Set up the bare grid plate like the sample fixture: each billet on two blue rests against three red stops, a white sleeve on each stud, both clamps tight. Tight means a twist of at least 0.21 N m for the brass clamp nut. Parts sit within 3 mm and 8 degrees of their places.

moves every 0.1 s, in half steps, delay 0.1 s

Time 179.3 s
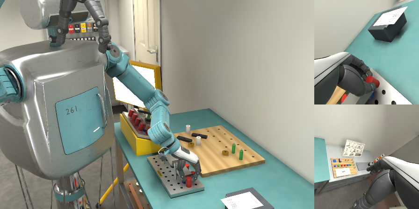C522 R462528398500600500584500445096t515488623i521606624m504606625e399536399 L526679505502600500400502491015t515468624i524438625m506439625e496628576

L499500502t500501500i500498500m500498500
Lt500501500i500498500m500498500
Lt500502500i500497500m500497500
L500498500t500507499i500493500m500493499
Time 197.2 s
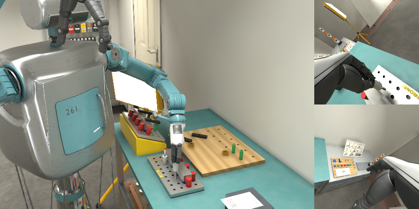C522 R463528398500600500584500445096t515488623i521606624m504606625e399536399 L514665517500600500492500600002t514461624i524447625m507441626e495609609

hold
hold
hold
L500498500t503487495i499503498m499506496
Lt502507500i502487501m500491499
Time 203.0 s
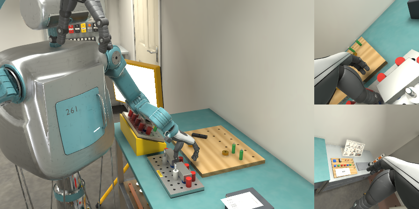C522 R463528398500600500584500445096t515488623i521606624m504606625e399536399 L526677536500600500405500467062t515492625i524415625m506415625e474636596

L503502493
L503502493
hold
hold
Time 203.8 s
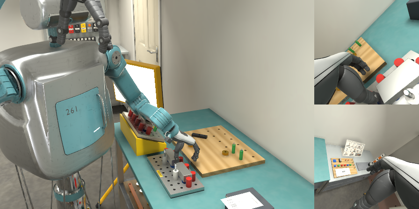C522 R463528398500600500584500445096t515488623i521606624m504606625e399536399 L526676536500600500405500467051t515488625i524421625m506421625e474636595

L505464504500506500500t500490500i500512500m500512500
L512454508500512500500t500490500i500505500m500505500
L539456520500522500500t500495500i500505500m500505500e532462536
L564462534500532500500t500496500i500503500e539444555
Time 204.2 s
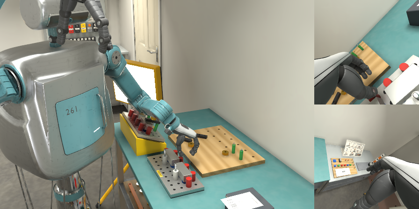C522 R462528397500600500584500445096t515488623i521606624m504606625e399536399 L530667538500600500403500476030t515476625i524431625m506431625e478631600

L578472540500536500500t500498499i500502500e534436560
L584484543500538500500t501491498i499505499m500505499
L586492544500538500500t500497500i500501500m500501500
L586494544500536500500t500493499i500504499m500503499
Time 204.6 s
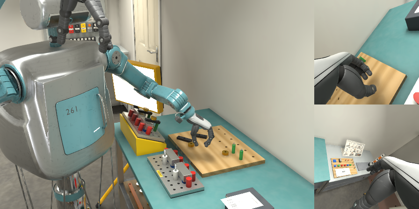C522 R463528398500600500584500445096t515488623i521606624m504606625e399536399 L548663547499600501400499505019t516470624i523435625m506435625e485618611

L586494544498536499500t499503501i500498501m500498501
L586494544498538499500m500498500
L587496544498538499500
L587500544499536497500
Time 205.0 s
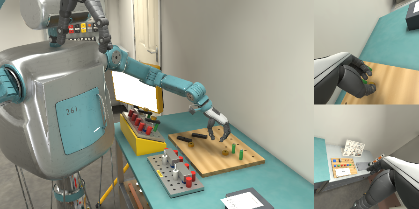C522 R463528398500600500584500445096t515488623i521606624m504606625e399536399 L566662557499600500405499532023t515472624i523434626m506434625e491607615

L586506544499536497500
L578516540501534498500
L554530527501526498500
L525540512501518498500
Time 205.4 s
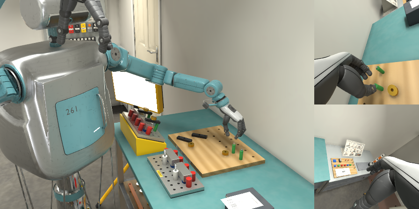C522 R463528398500600500584500445096t515488623i521606624m504606625e399536399 L582665565500600500416500554024t515473625i523434626m506433625e498607608

L509528504
L502510501
L499502502500502500500
hold
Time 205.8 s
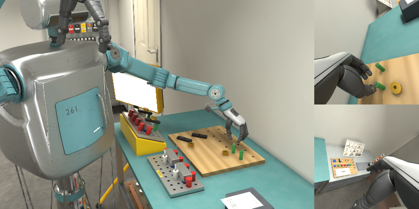C522 R463528398500600500584500445096t515488623i521606624m504606625e399536399 L583669565500600500418500557024t515473625i523434626m506433625e499609605

hold
L498530499t500496500i500504500m500502501
L498556499t500494500i500507500m500504501
L498548499m500505500
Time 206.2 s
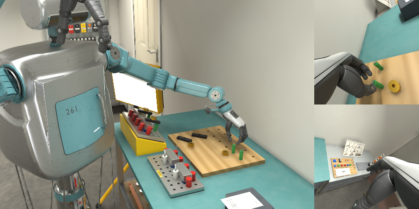C522 R462528398500600500584500445096t515488623i521606624m504606625e399536399 L583675565500600500418500558019t515470625i523437626m506435626e498612603

L500524500t500495500i500507500m500506500
L500510500t500495500i500507500m500506500
Lt500495500i500507500m500505500
L500500500t500500499i500503499
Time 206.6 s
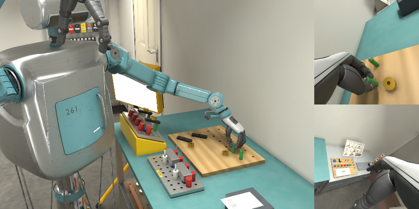C522 R462528398500600500584500445096t515488623i521606624m504606625e399536399 L583678565500600500418500558008t515466625i524444627m506441626e498613602

Lt501492497i499505498m500504498
Lt502484494i498507496m500506496
Lt503478492i498509496m499508495
hold
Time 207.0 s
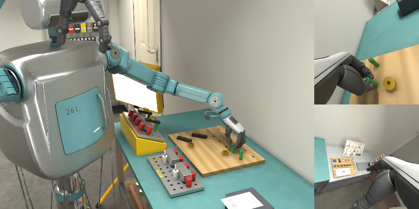C522 R463528398500600500584500445096t515488623i521606624m504606625e399536399 L583678566500600500418500558005t515464624i524446625m506442625e498613602

L500498500t502481493m499509496
L500492500
L500484500
L498464499500502500500
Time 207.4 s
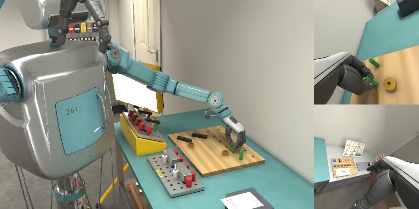C522 R463528398500600500584500445096t515488623i521606624m504606625e399536399 L583677565500600500418500558004t515463624i524446625m506441625e498612603

L494442499500508500500
L474428495500520500500
L453424487500530500500
L441434484501534503500
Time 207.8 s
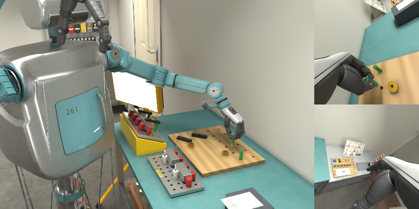C522 R463528398500600500584500445096t515488623i521606624m504606625e399536399 L578662564501600500427501568004t515463624i524446625m506441625e496605611

L437448484499536502500
L433458483499538502500
L425466481499538502500
L413470478499536502500
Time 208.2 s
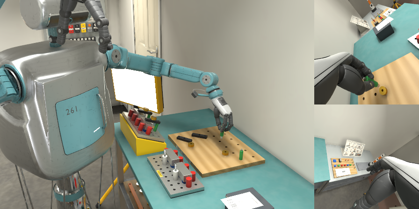C522 R463528398500600500584500445096t515488623i521606624m504606625e399536399 L563653560501600500448500585004t515463624i524446625m506441625e493595620

L402474473499532502500e471462535
L399478471499526502500e460496530
L398484473499520502500
L398488473499512502500m500511495
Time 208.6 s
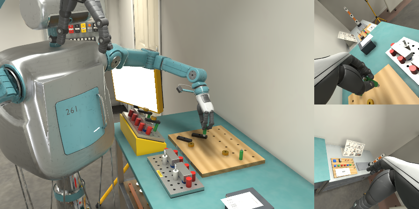C522 R463528397500600500584500445096t515488623i521606624m504606625e399536399 L542648554500600500466500594004t515463624i524446625m506441625e484593626

L397490475
L397496475
L398500473
L401508472
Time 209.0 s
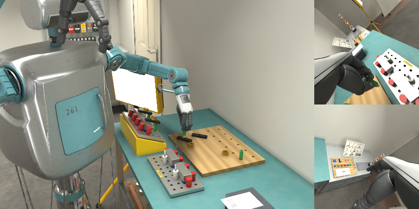C522 R462528398500600500584500445096t515488623i521606624m504606625e399536399 L519647548500600500467500595004t515463624i524446625m506441625e472600630

L402520473
L410540476
L428560480
L453580487
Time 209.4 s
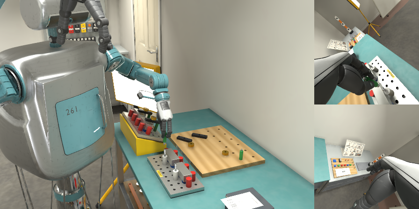C522 R462528398500600500584500445096t515488623i521606624m504606625e399536399 L500655543500600500467500594004t515463624i524446625m506441625e462606630

L478592495500500500500
L495586498
L498568499
L500538500
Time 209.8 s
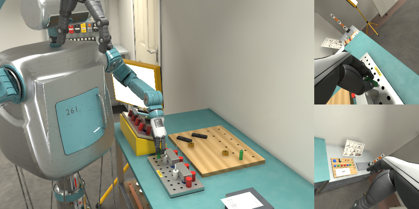C522 R463528398500600500584500445096t515488623i521606624m504606625e399536399 L497673542500600500467500594004t515463624i524446625m506441625e457613627

L500512500
Lt501483494
hold
L499500502
L498502505493500497500
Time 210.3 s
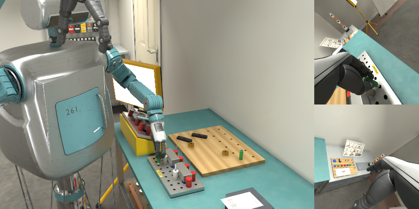C522 R463528398500600500584500445096t515488623i521606624m504606625e399536399 L497675542500600500467500595004t515463624i524446625m506441625e457613627

L494502508488500492500
L495504506492500494500
L497508503497500497500
L500510500
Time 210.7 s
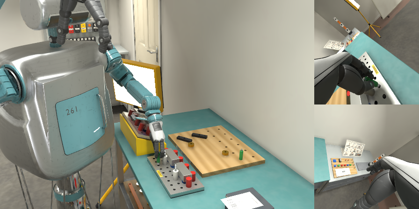C522 R462528398500600500584500445096t515488623i521606624m504606625e399536399 L497675543504600495467506594004t515463624i524446625m506441625e453611629

L500512500
L500510500
L500510500
L500510500
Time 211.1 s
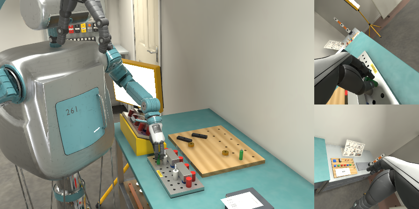C522 R463528398500600500584500445096t515488623i521606624m504606625e399536399 L497678543504600495467507594004t515463624i524446625m506441625e452612628

L500510500
L500506500
hold
hold
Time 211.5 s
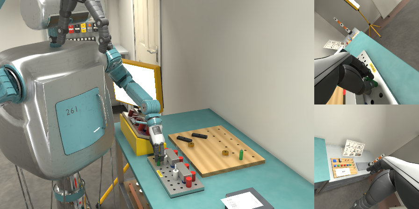C522 R463528398500600500584500445096t515488623i521606624m504606625e399536399 L497679543504600495467507594004t515463624i524446625m506441625e452613628

Lt500490496i499505498m500507497
L500500500t500498500i500501500m500501500
Lt500501500i500499500m500499500
L500498500t500501500i500498500m500498500
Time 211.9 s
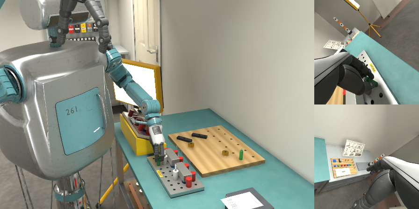C522 R463528398500600500584500445096t515488623i521606624m504606625e399536399 L497679543504600495467507594007t515465624i524445625m506440626e452613628

Lt500502500i500498500m500498500
L500498500t500502500i500497500m500498500
L500496500t500507500i500490500m500493500
L500488500
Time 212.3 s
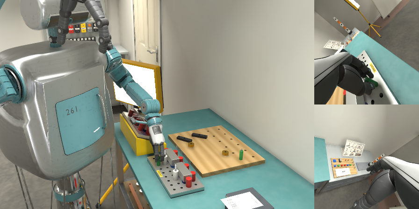C522 R463528398500600500584500445096t515488623i521606624m504606625e399536399 L497679543504600495467507594013t514468624i524441625m506437626e452613628

L502466501m500497500
L509444500500498500500t501502500
L534434502499494502500i499499500
L564434505501490503500
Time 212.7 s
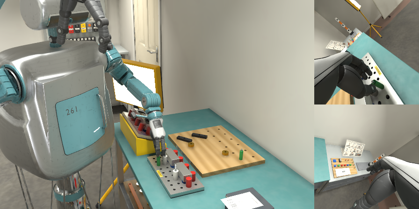C522 R462528398500600500584500445096t515488623i521606624m504606625e399536399 L500668544504600495465507594023t515472624i524434625m506433626e455609630

L587448507502488501500
L600466508502490501500
L606480509502490501500
L609488508502488501500e571486480
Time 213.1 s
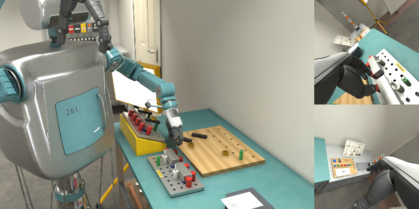C522 R463528398500600500584500445096t515488623i521606624m504606625e399536399 L521660545503600496458505591023t515472624i523434625m506434626e470604629

L609494508502488501500e566488475
L608498510502490501500e563490472
L608500510502490501500e557500467
L610500510502490501500e550518457
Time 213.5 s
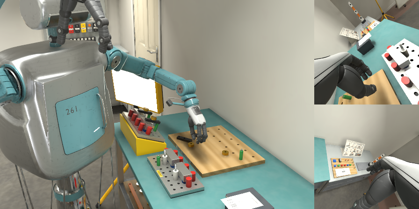C522 R463528398500600500584500445096t515488623i521606624m504606625e399536399 L544659548502600498451503587023t515472624i523434625m506434626e485602622

L610500509500488500500e547528449
L609500508501488498500e547532440
L609502508503490499500
L609506508502490501500
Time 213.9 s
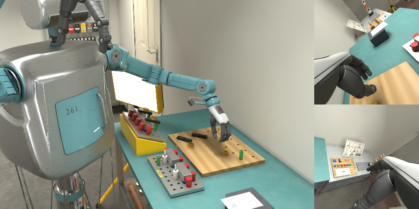C522 R463528398500600500584500445096t515488623i521606624m504606625e399536399 L568659550501600499444501583023t515472624i523434625m506434626e496609609

L605518506502488501500
L596530506503490499500
L565542503501492498500
L530546501501494498500
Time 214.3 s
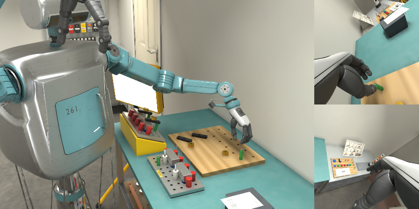C522 R463528397500600500584500445096t515488623i521606624m504606625e399536399 L587665551499600499438500579023t515472624i523434625m506434626e506610591

L510532502
L504512502
hold
hold
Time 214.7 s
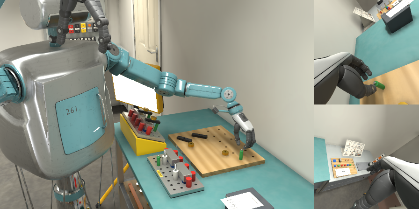C522 R463528398500600500584500445096t515488623i521606624m504606625e399536399 L589669552500600500437500578023t515472624i523434625m506434626e507611588

L498530499t500498500i500502500m501504499
L496554498t500496500i500504500m501506499
L496548498t500496500i500504500
L498526499t500496500i500505500m500505500
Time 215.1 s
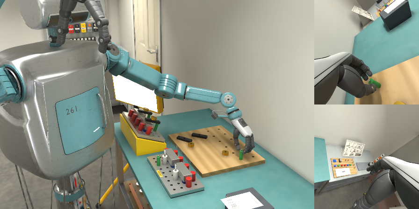C522 R463528398500600500584500445096t515488623i521606624m504606625e399536399 L588677551500600500437500578016t515469624i523437625m507439625e507613584

L500510500t500496500i500505500m500504500
Li500505500m500504500
Lt500496500i500505500m500505500
Lt499501500i500505500m499500500
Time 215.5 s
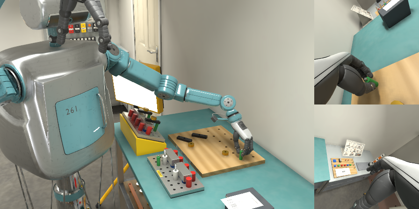C522 R463528398500600500584500445096t515488623i521606624m504606625e399536399 L588679551500600500437500578009t516467625i524442626m507442625e507614584

Li500505500
Lt500494498i500502499m500503499
Lt501485496i499503498m500507498
Lt502486496m500506498
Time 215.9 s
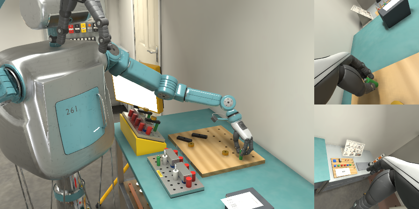C522 R463528398500600500584500445096t515488623i521606624m504606625e399536399 L588679551500600500437500578007t515466624i524445625m507443626e507614584

L500494500t502486496i499505498m499507497
L500482500
L498462499t501487496i499506498m499508496
L491444496500502500500i498507497m500508496
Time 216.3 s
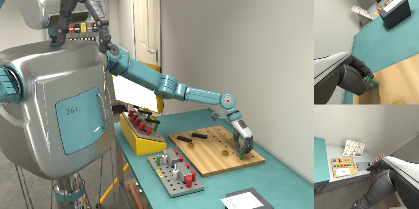C522 R463528398500600500584500445096t515488623i521606624m504606625e399536399 L588674551500600500437500578006t516465624i524444625m506443626e507613586

L467434485500506500500t501487495
L440432473500510500500t501485495m500508496
L419444465500512500500t502483494i498507497m499509495
L409458458499512502500t502482493i498508497m499510495
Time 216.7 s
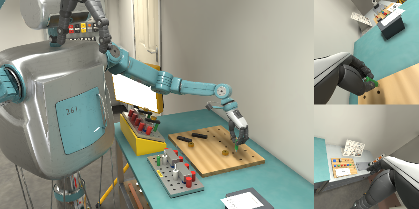C522 R463528398500600500584500445096t515488623i521606624m504606625e399536399 L577661546501600501442500581005t516465624i524445625m506443625e501612599

L404468456499510502500
L402474455499510502500
L402478455499512502500t501483494i498509497e481484537
L402478455499512502500
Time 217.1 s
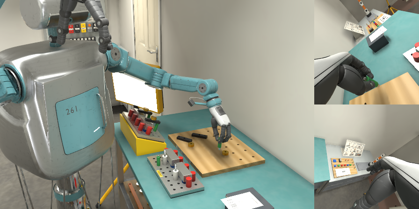C522 R463528398500600500584500445096t515488623i521606624m504606625e399536399 L555655536501600501449500586005t516464624i524444625m505443625e495609609

L402478455499512502500
L403480453499512502500
L403482453499510502500
L402486455499510502500
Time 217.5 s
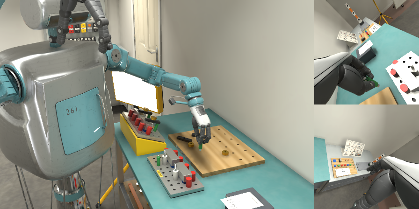C522 R463528398500600500584500445096t515488623i521606624m504606625e399536399 L534650526501600501456499590005t516464624i524445625m505443625e493608612

L402494455499512502500
L404506456499512502500
L413526460499510502500
L425548466499510502500
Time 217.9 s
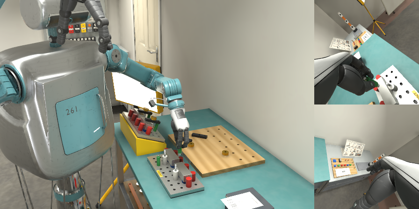C522 R463528398500600500584500445096t515488623i521606624m504606625e399536399 L513652517500600501463500593005t516464624i524445625m505443625e490615609

L455574479499508502500
L482592492
L495588498500502500500
L498570499
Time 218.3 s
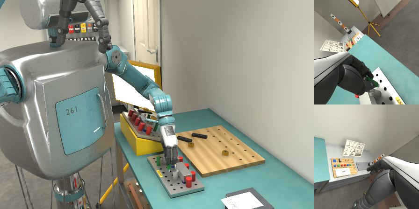C522 R463528398500600500584500445096t515488623i521606624m504606625e399536399 L507669514500600500467499594005t516464624i524445625m505443625e484623607

L500540500
L500514500
hold
Lt500483494
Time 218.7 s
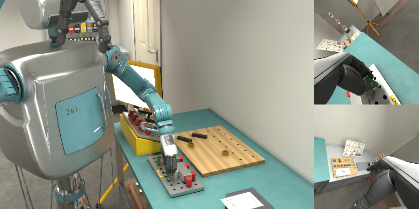C522 R463528398500600500584500445096t515488623i521606624m504606625e399536399 L507675514500600500467500594005t516464624i524445625m505443625e482624607

L501500503498500499500
L500502504495500498500
L498504505491500496500
L498506504
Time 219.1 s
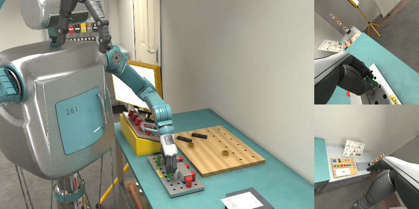C522 R463528398500600500584500445096t515488623i521606624m504606625e399536399 L507675514502600497467504594005t516464624i524445625m505443625e481623609

L499508502
L500510500
L500510500
L500510500
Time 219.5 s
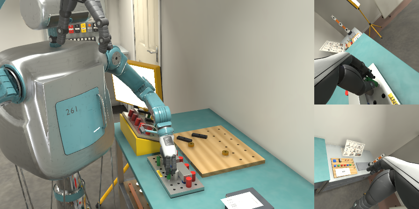C522 R463528397500600500584500445096t515488623i521606624m504606625e399536399 L507677515502600496467504594005t516464624i524445625m505443625e480624609

L500510500
L500510500
L500508500
L500506500
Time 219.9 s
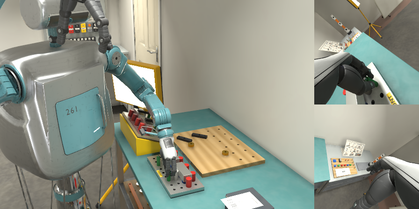C522 R463528398500600500584500445096t515488623i521606624m504606625e399536399 L507679515502600496467504594005t516464624i524445625m505443625e480624609

hold
hold
Lt499491497i499504498m500505497
L500500500t500501500i500501500m500501500
Li500499500m500499500
